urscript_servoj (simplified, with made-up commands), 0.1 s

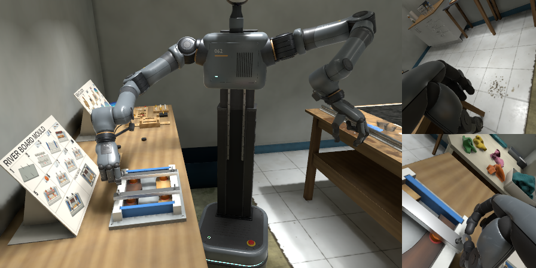R joints 38 52 -38 76 69 -50 -8, 685 -320 105, -1 1 -100, 90 44 -1, 3, tips 17 31 108, 25 56 109, 6 45 65, -13 41 59. L joints 95 101 -110 117 -119 77 -70, 461 419 216, 1 0 -100, -36 -93 0, 39, tips 17 -19 124, 26 -75 125, 6 -74 125, -13 -40 66. Torso joints 725. Base. Camera 1429 137 590, -91 -20 -36, -21 98 -2
right: servoj([0.6579, 0.9062, -0.6622, 1.3212, 1.2025, -0.8692, -0.1384])
right: rq_move(247)
right: set_thumb([0.017, 0.031, 0.108])
right: set_index([0.025, 0.056, 0.109])
right: set_middle([0.006, 0.045, 0.065])
right: set_ring([-0.013, 0.041, 0.059])
left: servoj([1.6665, 1.7648, -1.9198, 2.0364, -2.0689, 1.3360, -1.2281])
left: rq_move(150)
left: set_thumb([0.017, -0.019, 0.124])
left: set_index([0.026, -0.075, 0.125])
left: set_middle([0.006, -0.074, 0.125])
left: set_ring([-0.013, -0.040, 0.066])
set_torso([0.725])
set_base([0.000, 0.000, 0.0000])

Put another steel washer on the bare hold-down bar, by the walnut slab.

right: servoj([0.6725, 0.8595, -0.6847, 1.2622, 1.1629, -0.8367, -0.1313])
right: rq_move(255)
right: set_thumb([0.018, 0.036, 0.106])
right: set_index([0.025, 0.052, 0.107])
right: set_middle([0.006, 0.044, 0.066])
right: set_ring([-0.013, 0.042, 0.059])
left: servoj([1.6672, 1.7658, -1.9195, 2.0387, -2.0687, 1.3374, -1.2272])
left: rq_move(151)
left: set_thumb([0.016, -0.018, 0.124])
left: set_index([0.026, -0.076, 0.125])
left: set_middle([0.006, -0.075, 0.125])
left: set_ring([-0.013, -0.040, 0.067])
set_base([0.000, 0.000, 0.0001])
